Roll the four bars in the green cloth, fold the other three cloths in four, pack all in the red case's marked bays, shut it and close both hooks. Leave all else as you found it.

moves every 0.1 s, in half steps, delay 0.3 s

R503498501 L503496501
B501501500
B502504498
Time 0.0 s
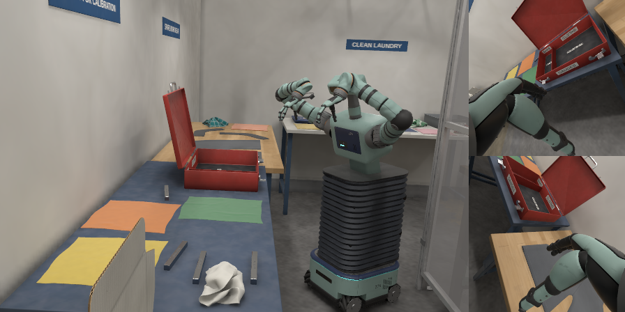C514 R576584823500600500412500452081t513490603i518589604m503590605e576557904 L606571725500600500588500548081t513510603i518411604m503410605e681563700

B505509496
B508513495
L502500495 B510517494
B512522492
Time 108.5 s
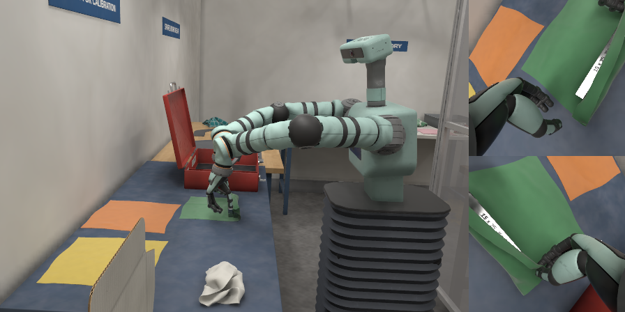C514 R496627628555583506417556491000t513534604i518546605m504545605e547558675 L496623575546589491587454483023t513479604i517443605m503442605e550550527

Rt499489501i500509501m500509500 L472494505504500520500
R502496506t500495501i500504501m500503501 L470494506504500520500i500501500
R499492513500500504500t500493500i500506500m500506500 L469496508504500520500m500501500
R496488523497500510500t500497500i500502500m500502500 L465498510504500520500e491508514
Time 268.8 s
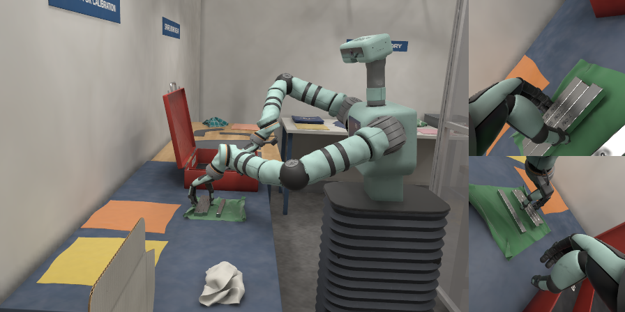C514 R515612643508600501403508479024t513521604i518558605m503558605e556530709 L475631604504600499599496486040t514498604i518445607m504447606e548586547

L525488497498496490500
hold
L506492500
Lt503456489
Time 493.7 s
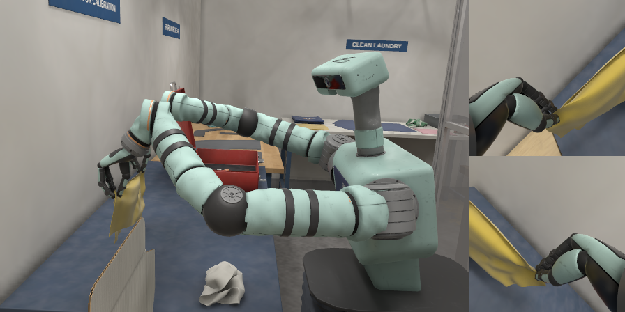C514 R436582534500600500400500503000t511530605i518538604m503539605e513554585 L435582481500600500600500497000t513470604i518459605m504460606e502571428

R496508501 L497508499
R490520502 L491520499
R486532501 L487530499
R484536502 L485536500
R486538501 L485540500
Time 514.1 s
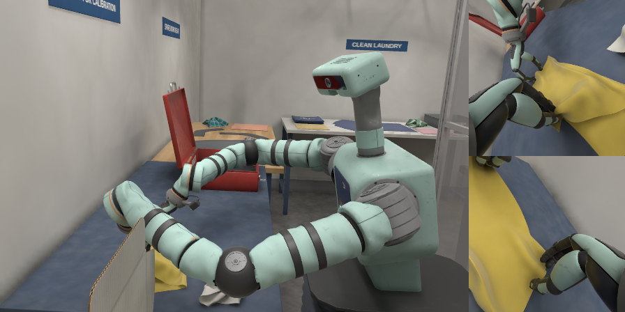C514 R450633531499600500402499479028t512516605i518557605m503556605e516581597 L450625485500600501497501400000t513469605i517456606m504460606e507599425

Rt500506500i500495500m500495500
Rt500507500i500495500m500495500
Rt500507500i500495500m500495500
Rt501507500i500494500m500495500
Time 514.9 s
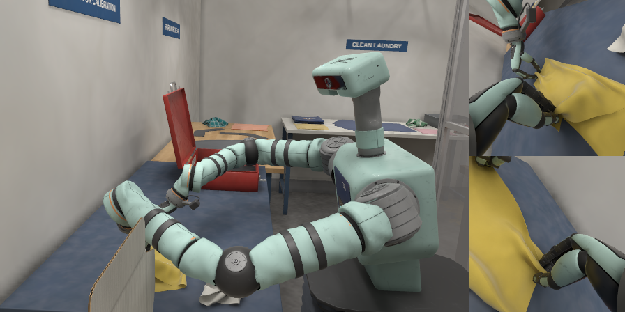C514 R450633531499600500402499479007t512526605i518546606m503545606e516581597 L450625485500600501497501400000t513469605i517456606m504460606e507599425

Rt501510497i499495498m501499499
Rt501514496i499494497m501498498
Ri499493497
Rt501513496
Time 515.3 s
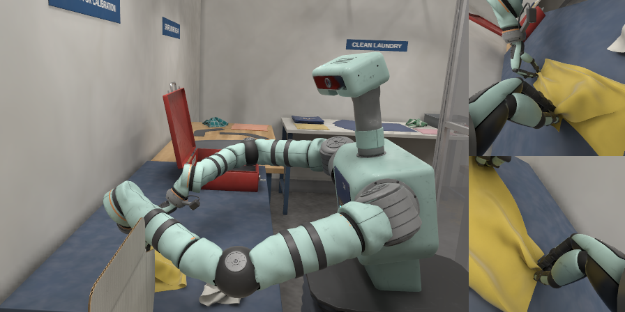C514 R450633531499600500402499479000t513528605i518541605m503540605e516581597 L450625485500600501497501400000t513469605i517456606m505460606e507599425

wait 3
R502500499
R502496499
R504488499
R506482500
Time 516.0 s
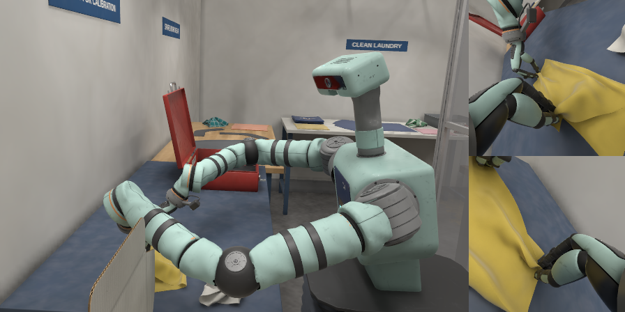C514 R450633531499600500402499479000t513530605i518542605m504542605e516581597 L450625485500600501497501400000t513469605i517456606m504460606e507599425

R506478500
R506478500
R506480498
R506480498
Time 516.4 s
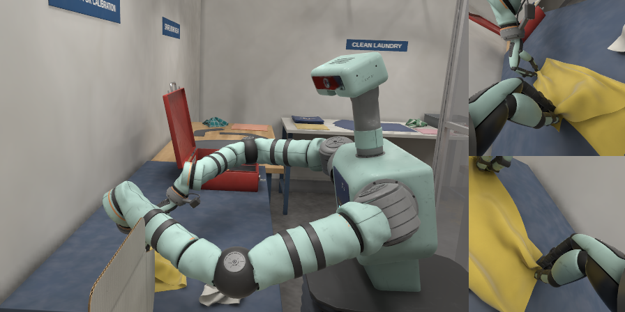C514 R450631531499600500402499479000t513530605i518542605m504542605e517580597 L450625485500600501497501400000t513469605i517456606m504460606e507599425

R504482499
R504486499
hold
hold
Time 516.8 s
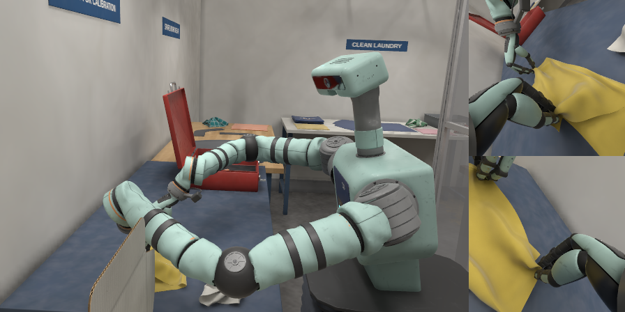C514 R451627531499600500402499479000t513530605i518542605m504542605e517578597 L450625485500600501497501400000t513469605i517456606m504460606e507599425

hold
R506490500 L508490499500498500500
R511484500 L517482500
R513480501 L523476499500496500500
R513476501 L527472498500496500500
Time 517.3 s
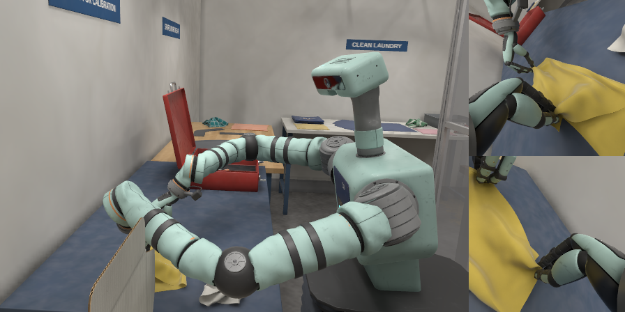C514 R451626530499600500402499479000t513530605i518542605m504542605e517577598 L450625485500600501497501400000t513469605i517456606m504460606e507599425

R515474500 L529470497500496500500
R517474500 L529468497500496500500
R518474501 L530468499502494499500
R518472501 L532470498502494499500
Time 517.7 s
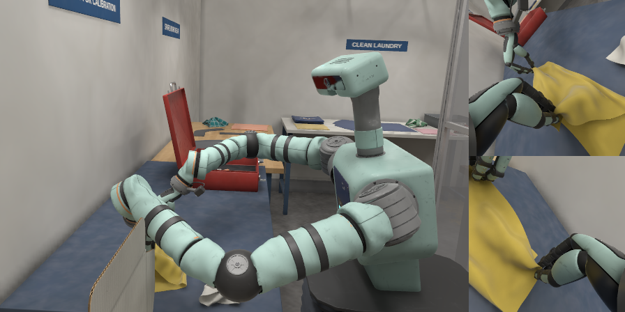C514 R453623531499600500402499479000t513530605i518542605m504542605e517575599 L454620485500600501500501400000t513469605i517456606m504460606e507598421

R520476501 L532472498499496498500
R518478501 L529474497499496498500
R518480501 L530476499500494500500
R518482501 L532478498500494500500e506500489
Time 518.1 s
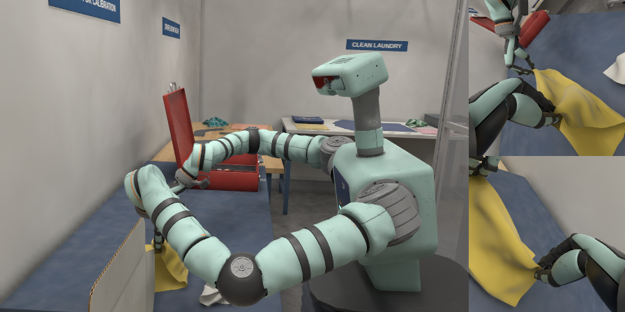C514 R457617531499600500402499479000t513530605i518542605m504542605e519571601 L460614484499600501504501400000t513469605i517456606m504460606e509597415

R520484501 L532480498500496500500
R520484503 L532482498499494498500
R520484503 L533484497499494498500
R520484503501500497500 L533482497500494500500
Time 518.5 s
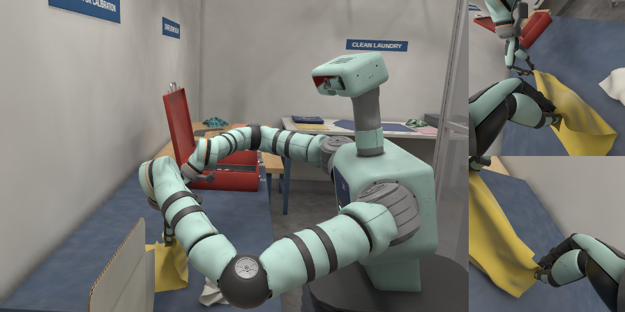C514 R460614531499600500402499479000t513530605i518542605m504542605e520569602 L466609484499600501508501400000t513469605i517456606m505460606e510596411

R520486503 L533482497500494500500
R520486503 L532484498499494498500
R518486501 L529486497499496498500
R516488502 L527488498500496500500
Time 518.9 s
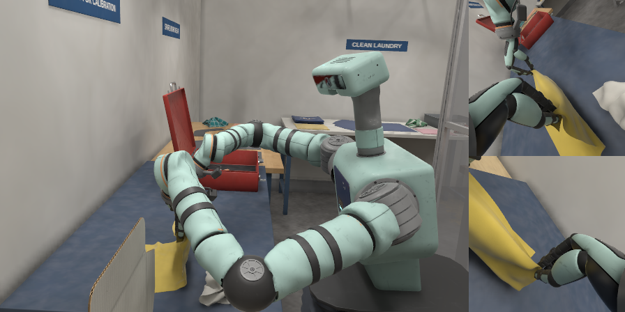C514 R464611532499600500402499479000t513530605i518542605m504542605e521566604 L473606484499600500513500401000t513469605i517456606m505460606e512594407

R514490503 L523488497500496500500
R512490504 L519490499500496500500
L511492500
R503496501 L504496499
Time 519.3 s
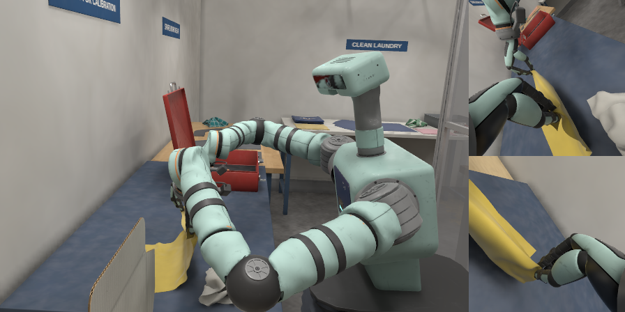C514 R468608532500600500402500479000t513531605i518542605m504542605e523564605 L479603483500600500516500401000t513468605i517455606m505459607e513593404

hold
hold
hold
hold
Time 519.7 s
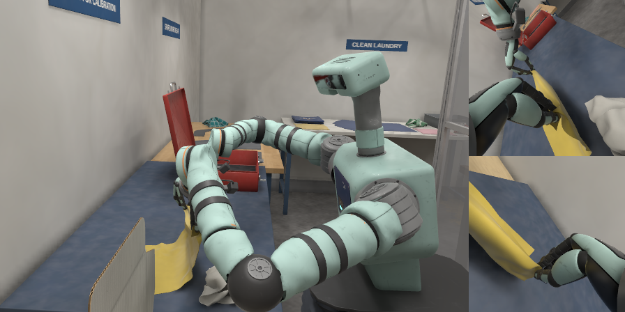C514 R470607532500600500402500479000t513531605i518542605m504542605e523563606 L482602483499600500518500402000t513467605i517454606m505459607e513592403

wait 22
R503498501
R507502501 L508498499
R512506504500498500500 L513500501500498500500
R517510504 L519504503
R519514505500498500500 L520506503500498500500
R517516506500498500500 L520506503
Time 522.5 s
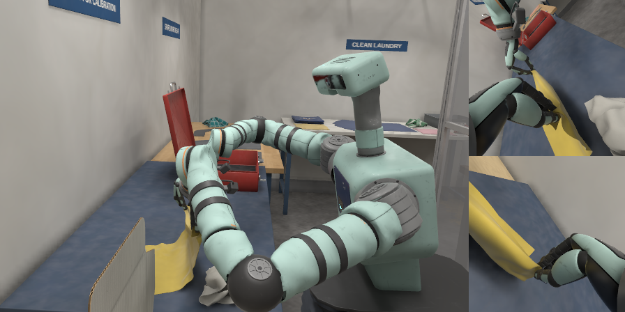C514 R470608532500600500402500479000t513531605i518542605m504542605e523564606 L482603483500600500518500402000t513467605i517454606m505459607e514592402

R517516506500496500500 L519506503499498498500
R515516505 L516508502499498498500
R510516503500498500500 L512510502500498500500
R500514500 L497510499498498501500e502516506
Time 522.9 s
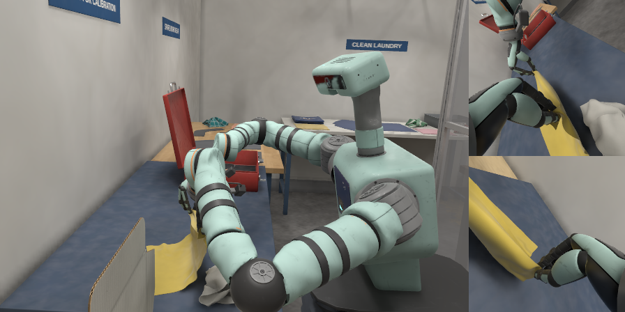C514 R473611533500600500403500477000t513531605i518542605m504542605e525565608 L486604484500600501520501402000t513467605i517454606m505459607e515593401

R491514499500498500500 L485510495498498501500
R480514497 L471514492500498500500
R474512493 L459516489
R468512491 L452516487
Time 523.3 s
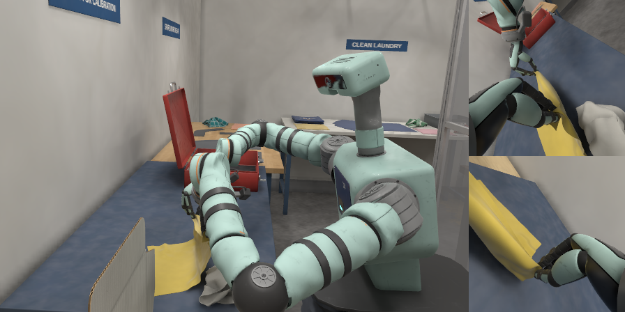C514 R475614533500600500403500475000t513531604i518542605m504542605e525567609 L488606485500600500521500402000t513467605i517454606m505459607e515595401

R467512492500498500500 L452516487
R469512493 L454518486500498500500
R472514494 L459520489
R476516494 L464522491
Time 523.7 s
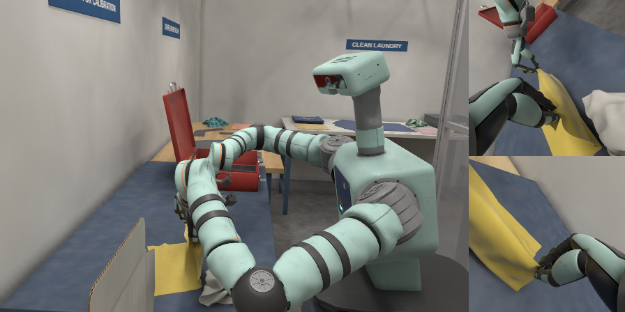C514 R470618531500600500403500475000t513531604i518542605m504542605e523570606 L479610483500600500522500403000t513467605i517454606m505459607e515597403

R479516496501498502500 L468524491499500503500
R479518496 L471528492
R481520497 L473532491
R483520496 L475534493e500526517
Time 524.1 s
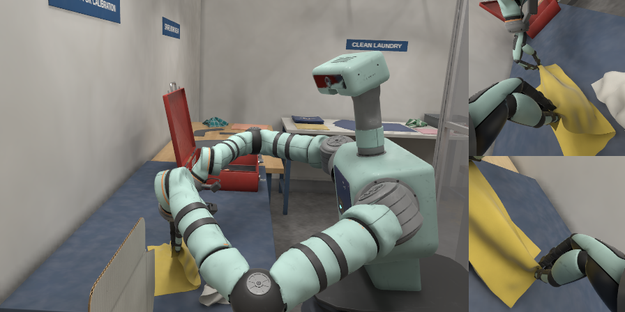C514 R463622530501600500404501474000t513531604i518542605m504542605e520573603 L470615481501600501523500403000t513467605i517454606m505459607e515599405

R483520496e490512487 L476536494
R484518498 L478534494
R486516497500498500500 L480530493
R488514498 L484526493
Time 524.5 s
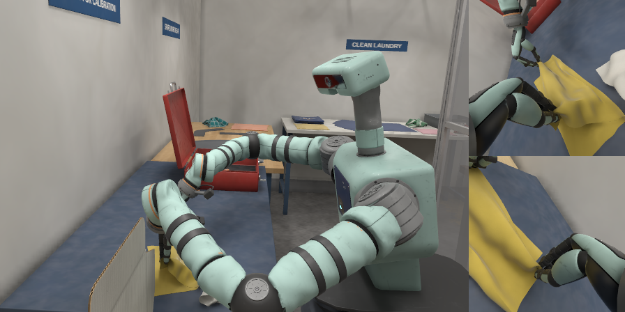C514 R459626529500600500404500473000t513531604i518542605m504542605e518576600 L464622479500600500523500403000t513467605i517454606m505459607e515603408

R491510499 L488520496
R496506500 L495512498
L499504498
hold
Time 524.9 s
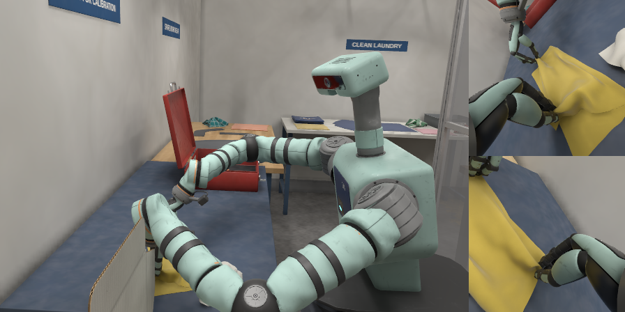C514 R455630528501600500404501472000t513531604i518542605m504542605e517578598 L459629478500600500523500403000t513467605i517454606m505458607e515607410

hold
R500498500 L505500496
R499502498501500502500 L509502494
R499504496 L512504493
R499504496 L514504492
